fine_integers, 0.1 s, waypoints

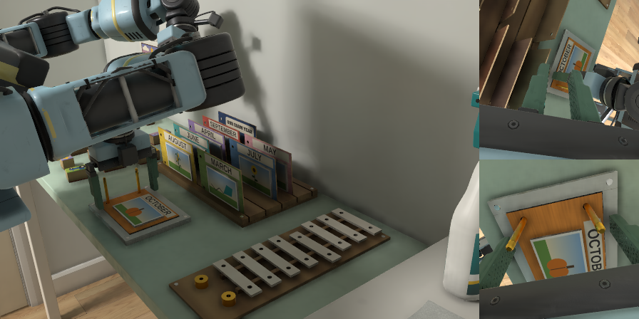R 378 56 813, 1 0 -100, 100 2 1, 110. L 549 80 993, -31 -55 -77, -87 -16 47, 24. Base. Camera 40 -853 1278, 52 76 -39, 81 -58 -5
37765,5583,81260,21965,22370,128,11000,54948,8038,99303,19840,-14427,993,2369,0,0,0

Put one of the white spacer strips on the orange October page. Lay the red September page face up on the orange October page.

38139,810,83568,19446,24603,151,11000,55042,8099,99206,19843,-14427,988,2370,28,3,-3
